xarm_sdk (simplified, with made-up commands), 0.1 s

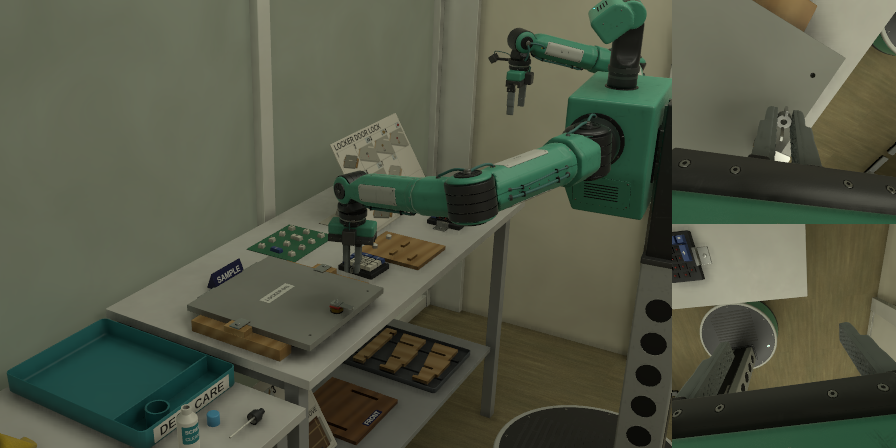R 435 -428 1188, 0 1 -100, 0 -100 -1, 110. L 556 484 983, 0 0 -100, -97 -23 0, 14. Base. Camera -286 2186 1887, 43 -82 -38, -89 -46 0
right.set_servo_cartesian([434.6, -428.4, 1188.0, -179.7, -0.2, 0.0])
right.set_gripper_position(850)
left.set_servo_cartesian([556.3, 483.5, 983.3, -180.0, -0.3, -76.7])
left.set_gripper_position(108)
base.move(0.0, 0.0, 0.0)

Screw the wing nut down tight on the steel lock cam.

right.set_servo_cartesian([434.2, -428.4, 1187.4, -179.6, -0.2, 0.0])
left.set_servo_cartesian([553.6, 539.0, 985.3, -179.6, 0.1, -69.3])
left.set_gripper_position(70)
